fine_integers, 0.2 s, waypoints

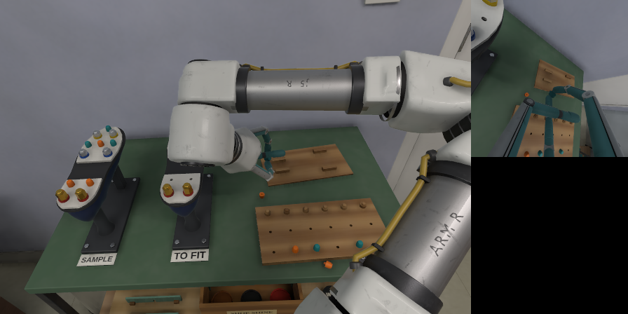R 570 -222 142, 60 -36 -71, -19 -93 31, 40, tips 0 53 154, 12 8 201, -11 4 200. Base. Camera 87 -177 590, 74 3 -67, -2 -100 -6
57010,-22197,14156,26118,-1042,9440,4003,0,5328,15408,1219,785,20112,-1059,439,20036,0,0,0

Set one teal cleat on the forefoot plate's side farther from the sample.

59087,-17228,16156,24346,3059,7882,2472,0,5335,15409,793,648,19997,-634,374,19910,-3,6,2
